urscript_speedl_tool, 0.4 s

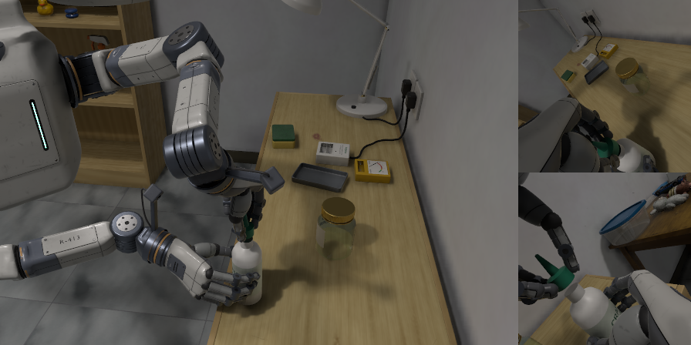R -23 567 565, 92 29 27, 29 0 -96, 46, tips 15 16 124, 21 76 125, 4 77 125, -13 76 121, -28 73 109. L -21 475 566, 1 100 0, -44 1 -90, 20, tips 15 -26 125, 21 -62 126, 4 -62 125, -12 -55 122, -28 -57 109. Camera 642, 0 55 84, 100 0 0

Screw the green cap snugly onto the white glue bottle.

speedl(in_tool([0.000, 0.000, 0.000, 0.00, 0.00, 0.00]), a=5) # right
rq_move(173) # right
set_thumb([0.000, 0.000, 0.000]) # right
set_index([0.000, 0.000, 0.000]) # right
set_middle([0.000, 0.000, 0.000]) # right
set_ring([0.000, 0.000, 0.000]) # right
set_little([0.000, 0.000, 0.000]) # right
speedl(in_tool([0.002, -0.002, 0.028, 0.00, 0.00, 0.00]), a=5) # left
rq_move(241) # left
set_thumb([0.000, 0.000, 0.000]) # left
set_index([0.000, 0.000, 0.000]) # left
set_middle([0.000, 0.000, 0.000]) # left
set_ring([0.000, 0.000, 0.000]) # left
set_little([0.000, 0.000, 0.000]) # left
